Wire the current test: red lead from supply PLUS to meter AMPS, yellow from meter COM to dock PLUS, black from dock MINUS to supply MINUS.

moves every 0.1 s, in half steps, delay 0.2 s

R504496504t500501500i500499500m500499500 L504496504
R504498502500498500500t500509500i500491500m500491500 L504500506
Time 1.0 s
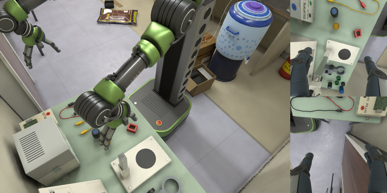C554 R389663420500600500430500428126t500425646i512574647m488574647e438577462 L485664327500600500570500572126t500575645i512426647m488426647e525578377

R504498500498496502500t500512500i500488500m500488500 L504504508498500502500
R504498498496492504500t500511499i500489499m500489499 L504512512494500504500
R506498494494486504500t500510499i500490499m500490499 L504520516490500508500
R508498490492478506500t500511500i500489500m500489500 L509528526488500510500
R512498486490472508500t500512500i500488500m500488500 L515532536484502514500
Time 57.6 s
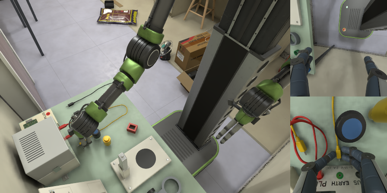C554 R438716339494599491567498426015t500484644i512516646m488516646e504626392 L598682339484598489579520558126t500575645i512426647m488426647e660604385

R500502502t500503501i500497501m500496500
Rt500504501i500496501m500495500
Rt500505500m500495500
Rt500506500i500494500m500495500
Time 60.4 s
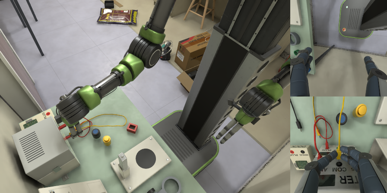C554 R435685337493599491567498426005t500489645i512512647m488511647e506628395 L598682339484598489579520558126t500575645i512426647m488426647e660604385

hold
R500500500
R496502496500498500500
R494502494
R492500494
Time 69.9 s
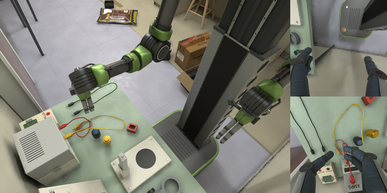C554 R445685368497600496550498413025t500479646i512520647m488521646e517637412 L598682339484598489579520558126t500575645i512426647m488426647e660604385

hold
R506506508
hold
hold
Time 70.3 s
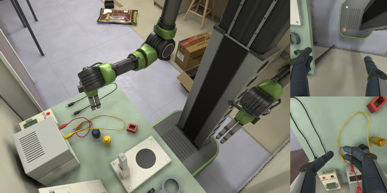C554 R449689375497600497548498412025t500479646i512520647m488521646e523639418 L599682339484598489579520558126t500575645i512426647m488426647e660604385

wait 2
R500508500e498508500 L500508500e500510500
R500524500e500524500 L500524500e500524500
R500542502e500540500 L500544500e500540500
R500558502e500550500 L502558500e500550500
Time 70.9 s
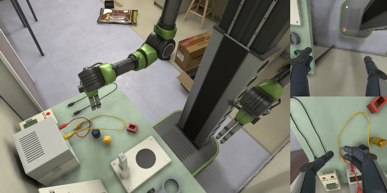C554 R449689375497600497548498412025t500479646i512520647m488521646e523639418 L598683339484598489579520558126t500575645i512426647m488426647e660604385

R500562502e500554500 L502562502e500554500
R502558500e500554500 L502558502e500556500
R502554500e500554500 L500556502e500554500
R502550500e500552500 L500552500e500554500
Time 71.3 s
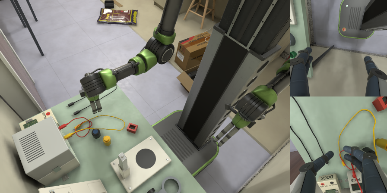C554 R449698375497600497548498412025t500479646i512520647m488521646e523646419 L598692339484598489579520558126t500575645i512426647m488426647e660612385

R500544500e500552500 L500544500e500550500
R500530500e498544500 L500530500e502540502
hold
hold
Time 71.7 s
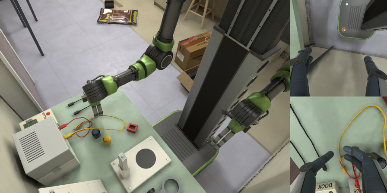C554 R449707375497600497548498412025t500479646i512520647m488521646e523655419 L598701339484598489579520558126t500575645i512426647m488426647e660621385

hold
Rt500501500i500499500
R496508498500502496500t500503499i500498500m500499500
R492518494502506494500t500510497i500493498m500493498
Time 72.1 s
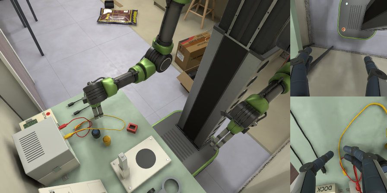C554 R449709375497600497548498412025t500479646i512520647m488521646e523659418 L598702339484598489579520558126t500575645i512426647m488426647e660624385

R490532494502506494500t500503499i500498499m500498499
R492538494502506496500t500509497i500493498m500493498
R496534496502504498500t500497501i500501501m500500501
R500524498t500504499i500497499m500497499
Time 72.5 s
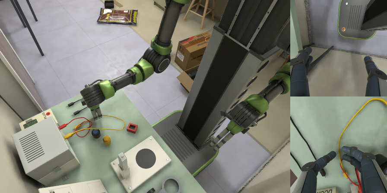C554 R448712374500600497546498411014t500485644i512516645m488517645e521658417 L598702339484598489579520558126t500575645i512426647m488426647e661624385

R500514500t500495502i500503501m500502501
Rt500496502m500502501
Rt500495502
Rt500500502i500498501m500498501
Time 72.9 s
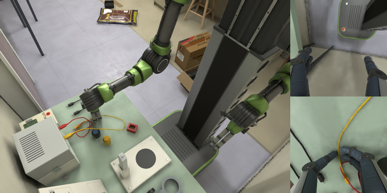C554 R448716373501600498545498411012t500486644i512515645m488515645e520658415 L598702339484598489579520558126t500575645i512426647m488426647e661624385

Rt500502502i500497501m500496501
Rt500503501i500496500
Rt500504500i500495500m500495500
Rt500505500i500495500m500494500
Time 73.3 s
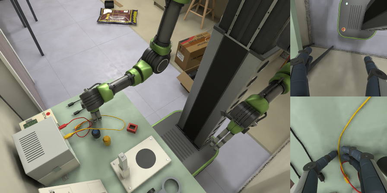C554 R447716374501600499545498410010t500487645i512514647m488514647e519658415 L598702339484598489579520558126t500575645i512426647m488426647e661624385

Ri500495500m500494500
Rt500504501i500495500m500494500
Rt500504500i500495500m500495500
Rt500505500i500495500m500494500
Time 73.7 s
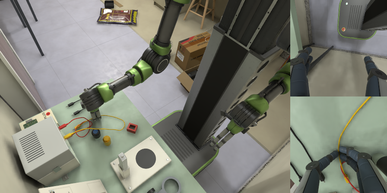C554 R447716373501600498545498411000t500492645i512509647m488508647e519658415 L598703339484598489579520558126t500575645i512426647m488426647e661624385

Rt500506500i500494500m500494500
Rt500503499i500496499m500497499
Rt500510495i500491496m500490496
Rt500519489i500484492m500483491
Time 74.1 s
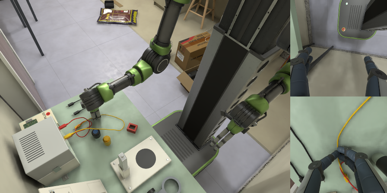C554 R447716373500600498545498411000t500494647i512505648m488505648e519658415 L599703339484598489579520558126t500575645i512426647m488426647e661624385

Rt500524485i500480489m500479489
R502504502
Rt500522487
hold
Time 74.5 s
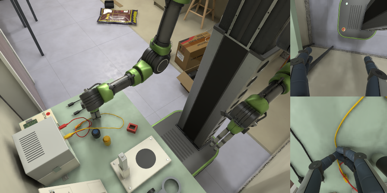C554 R447716373501600498545498411000t500498644i512502646m488502646e520658415 L598703339484598489579520558126t500575645i512426647m488426647e661624385

hold
R504504508500496500500
R510504514500492500500
R519504526500484500500
R529504537500476498500
R537502547500468498500
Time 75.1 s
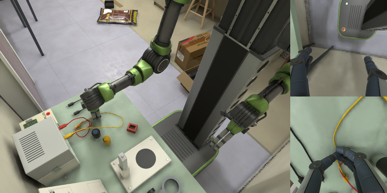C554 R448716374500600498546498411000t500498644i512502646m488502646e520658416 L598703339484598489579520558126t500575645i512426647m488426647e661624385

R541502555502464500500
R543502557502462500500
R543502559500462500500
R543502559500462500500
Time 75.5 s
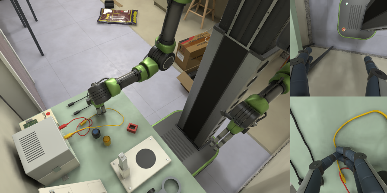C554 R452716379501600498558497418000t500498644i512502646m488502646e528660423 L598703339484598489579520558126t500575645i512426647m488426647e661624385

R543502557500462500500
R541502553500464500500
R537502549500466500500
R529502539502474500500
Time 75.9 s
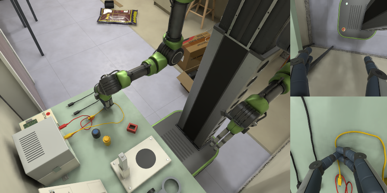C554 R460716390501600498576498435000t500498644i512502646m488502646e540660433 L598702339484598489579520558126t500575645i512426647m488426647e661624385

R521502530502482500500
Rt500520488
R506502508
hold
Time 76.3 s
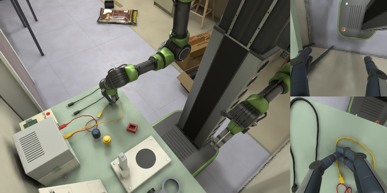C554 R465716397501600499586498449000t500499644i512502646m488501646e548659439 L599702339484598489579520558126t500575645i512426647m488426647e661624385

hold
hold
Rt500517490i500486492m500485492
Rt500503496i500498497m500498497
R500500500t500487501i500513500m500513500
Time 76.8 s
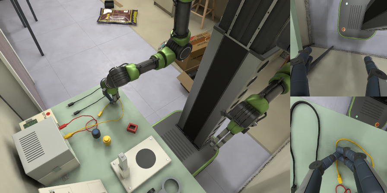C554 R466716397501600499587498450000t500498644i512502646m488501646e550659440 L598702339484598489579520558126t500575645i512426647m488426647e661624385

R500498500t500481502i500518501m500518501
R500496500t500480502m500516501
R500494500t500484502
R496492496t500489501i500503500
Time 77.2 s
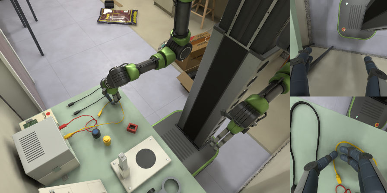C554 R466716398502600499587498450011t500486645i512514646m488514646e550659440 L598702339484598489579520558126t500575645i512426647m488426647e661624385

R492486488t500493500
R483478474498498500500t500499500
R475472461496494502500t500505500
R463472443490490504500t500506500
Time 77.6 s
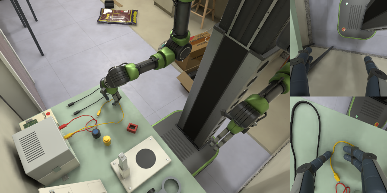C554 R465715397502600499587498450030t500473646i512520647m488520646e549659439 L598702339484598489579520558126t500575645i512426647m488426647e661624385

R454480431486486506500
R452488427486484506500t500502500
R458494435490488504500t500501500
R469498451494492502500
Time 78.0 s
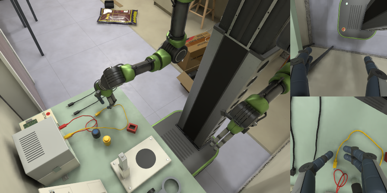C554 R458710387499600493589498455025t500478646i512520647m488520646e543660436 L598702339484598489579520558126t500575645i512426647m488426647e661624385

R479500466
hold
hold
hold
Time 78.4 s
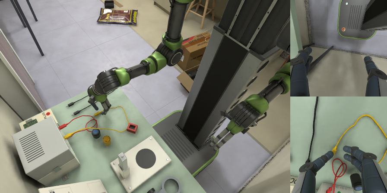C554 R453710378499599490591497460024t500479646i512520647m488520646e537660431 L598702339484598489579520558126t500575645i512426647m488426647e661624385

R500498500
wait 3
R498500500500504502500
R498500500500508502500
R496500500500518500500
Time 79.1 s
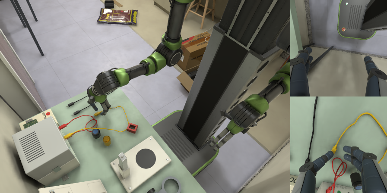C554 R453710378498599490592497460024t500479646i512520647m488520646e537660430 L598702339484598489579520558126t500575645i512426647m488426647e661624385

R494500500500528500500
R492500500500536500500
R492500500500540500500
R490500500500542500500
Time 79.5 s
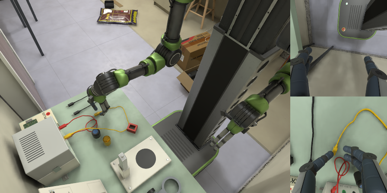C554 R452710378497599490586498449024t500479646i512520647m488520647e536660430 L598702339484598489579520558126t500575645i512426647m488426647e661624385

R490498498500544502500
R492500500500540502500
R492500500500536500500
R494506500500526500500
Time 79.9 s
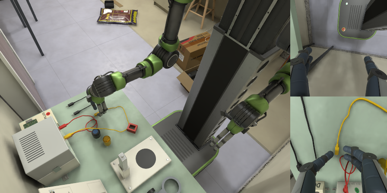C554 R450710378494599491571498430024t500479646i512520647m488520647e532660427 L598702339484598489579520558126t500575645i512426647m488426647e661624385

R496514500500518500500
R498524500
R500532500
R502530500
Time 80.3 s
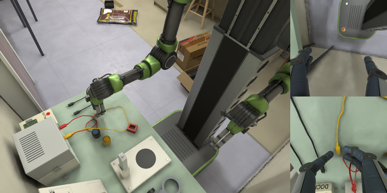C554 R449712378492599492560498420024t500479646i512520647m488520647e529660424 L598703339484598489579520558126t500575645i512426647m488426647e661624385

R502522500
R502512500
hold
hold
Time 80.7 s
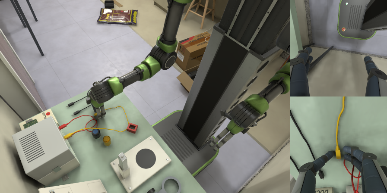C554 R449716378492599492559498419024t500479646i512520646m488520647e529660424 L598702339484598489579520558126t500575645i512426647m488426647e661624385

Rt500504500i500496500m500496500
Rt500505500m500495500
Rt500505500i500496500
Rt500505500i500496500m500495500
Rt500505500i500496500m500495500
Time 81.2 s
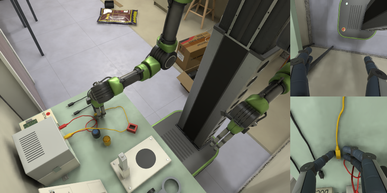C554 R449716378492599492559498419019t500481646i512518646m488517647e529660424 L598703339484598489579520558126t500575645i512426647m488426647e661624385

Rt500505500i500496500m500495500
Rt500505500i500496500m500495500
Rt500500499i500496501m500499500
Rt500508496i500495498m500494497
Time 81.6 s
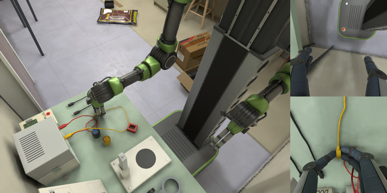C554 R449716378492599492559498419011t500486646i512514646m488513647e529660424 L598703339484598489579520558126t500575645i512426647m488426647e661624385

Rt500517492i500489495m500487494
Rt500523488i500484492m500482491
hold
Rt500520490
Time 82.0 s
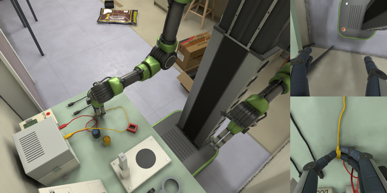C554 R449716377492599492559498419007t500488645i512512646m488511646e529660424 L599703339484598489579520558126t500575645i512426647m488426647e661624385

hold
hold
R494494506
R486482510
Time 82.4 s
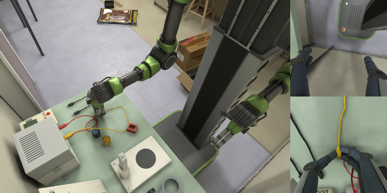C554 R449716377492599492559498419006t500489644i512512645m488511646e529660424 L598703339484598489579520558126t500575645i512426647m488426647e661624385

R470462519t500517492i500486494m500484493
R457446525498502500500t500513495i500489496m500487495
R443436535484510500500
R435434542466520501500t500514494
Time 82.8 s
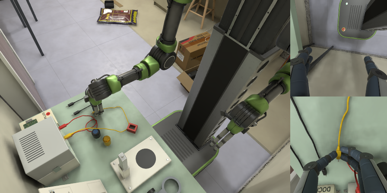C554 R446713380492599492559498419006t500489644i512512646m488511646e529660424 L598702339484598489579520558126t500575645i512426647m488426647e661624385

R439448541444534499500
R451466535430546500500t500515493i500488495m500487494
R465482531422556496500t500517492i500486494m500485493
R471488525420560492500t500519491i500484494m500483492
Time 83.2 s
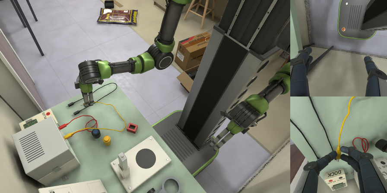C554 R436703385490595471548479415007t500488645i512513646m488511647e526660424 L598702339484598489579520558126t500575645i512426647m488426647e661624385

R475492523420562488500t500520490i500484493m500482492
R474496521422564484500i500484493
R476498519423564480500t500518492i500486494m500484493
R476500517425564476500t500514494i500488495m500487494
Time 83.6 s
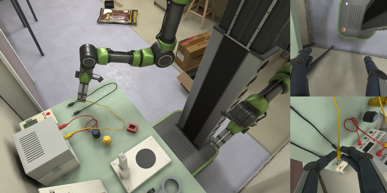C554 R430700389478574436516438423006t500488644i512512646m488511646e528660428 L598702339484598489579520558126t500575645i512426647m488426647e661624385

R478502513425562470500t500513494i500489495
R476502511425560468500
R478502509425558464500
R478502507425558460500
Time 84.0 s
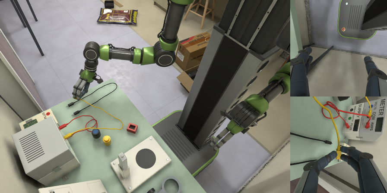C554 R426700391459546421481411458006t500488645i512512646m488511646e531660430 L598702339484598489579520558126t500575645i512426647m488426647e661624385

R478502505425554458500
R478502501427552454500
R476500499427548452500
R476500495425546450500
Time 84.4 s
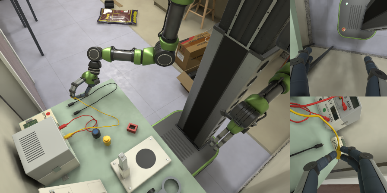C554 R422700392443525422456410503006t500488645i512512646m488510646e532660430 L598702339484598489579520558126t500575645i512426647m488426647e661624385

R474498491425544448500
R472496487425540446500
R463492475425536444500
R451490465429532448500
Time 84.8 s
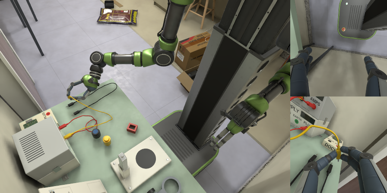C554 R417700391426511434441444557006t500488645i512512646m488510646e530660431 L598702339484598489579520558126t500575645i512426647m488426647e661624385

R431492446449522461500
R414496432
R412504428490502492500t500515494i500488495m500486494
R422510436t500517492i500486494m500485493
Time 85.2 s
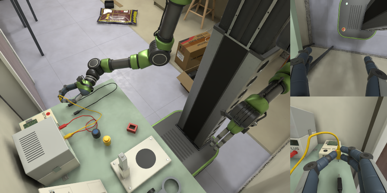C554 R407698385418511444443486581006t500488645i512512646m488510646e525660430 L598702339484598489579520558126t500575645i512426647m488426647e661624385

R443512453t500519491i500484493m500483492
R463510469t500520490m500482491
R482506484t500517492i500486494m500484492
Rt500513494i500489495m500487494
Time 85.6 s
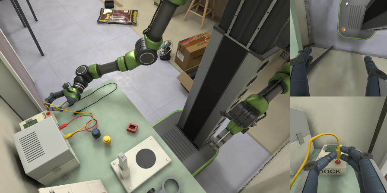C554 R395700375418511444443490581006t500488645i512512646m488510646e509656428 L598702339484598489579520558126t500575645i512426647m488426647e661624385

hold
hold
hold
R502502500
R504508500
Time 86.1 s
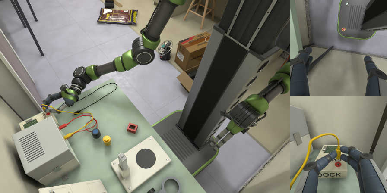C554 R393701373418511444443489581006t500488645i512512646m488510646e505655427 L598702339484598489579520558126t500575645i512426647m488426647e661624385

R504510500500500502500
R502512500
R502512500
R502512500
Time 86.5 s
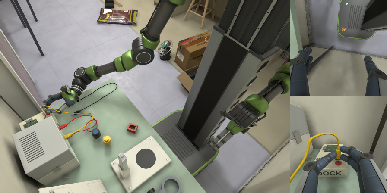C554 R393702373418510444443489581006t500488645i512512646m488510646e505655427 L598702339484598489579520558126t500575645i512426647m488426647e661624385

R502512500
R502512500
R502514500t500514494i500488495m500486494
R502516500t500516493i500486494m500485493
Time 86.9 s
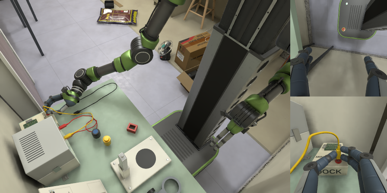C554 R393704373418510443443489581006t500488644i512512646m488510646e503654427 L598702339484598489579520558126t500575645i512426647m488426647e661624385

R500518500t500519491i500484493m500483492
R500518500i500483493m500482491 L500498500
R502520500
R502524500
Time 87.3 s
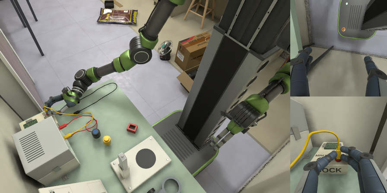C554 R393706373418509443443489581006t500488644i512512646m488510646e502654427 L599702339484598489579520558126t500575645i512426647m488426647e661624385

R502526498
R500530498t500521489i500484493m500483492
R500528498
R502530500
